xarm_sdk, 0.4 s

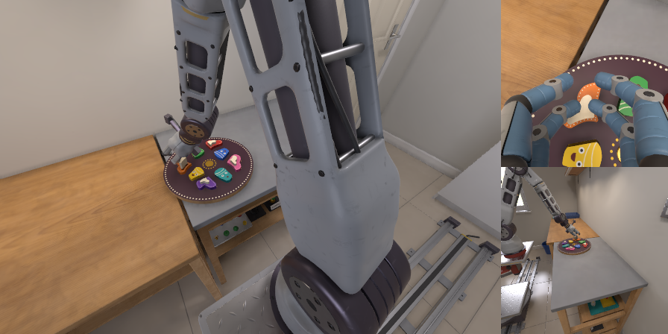R 856 115 78, 58 27 -77, 43 -90 0, 23, tips 18 -20 147, 18 20 147, -18 12 147, -18 -12 147. Camera 303 149 517, 60 -36 -72, -51 -86 0
arm.set_servo_cartesian([856.4, 114.8, 77.6, 179.7, -39.9, 25.6])
arm.set_gripper_position(157)
arm.move_thumb(18.4, -19.7, 146.6)
arm.move_index(18.4, 19.5, 146.6)
arm.move_middle(-18.4, 11.8, 147.3)
arm.move_ring(-18.4, -12.4, 146.5)

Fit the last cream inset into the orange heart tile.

arm.set_servo_cartesian([856.1, 114.0, 71.8, 178.6, -40.4, 25.8])
arm.set_gripper_position(158)
arm.move_thumb(18.4, -19.9, 146.7)
arm.move_index(18.4, 19.2, 146.7)
arm.move_middle(-18.4, 2.3, 143.5)
arm.move_ring(-18.4, -3.1, 142.9)
